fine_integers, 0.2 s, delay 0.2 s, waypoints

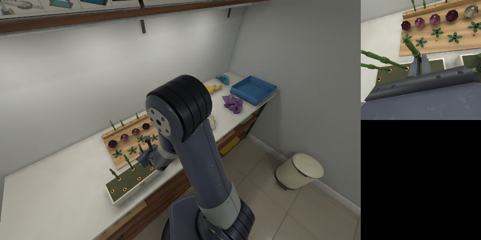R 397 304 146, 56 51 -65, 67 -74 0, 8. Base. Camera 20 145 774, 69 -8 -72, -11 -99 0
39667,30412,14603,-24293,-9404,-11220,770,0,0,0

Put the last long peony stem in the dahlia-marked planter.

39667,30412,12603,-24291,-9403,-11230,5,45,-56,0
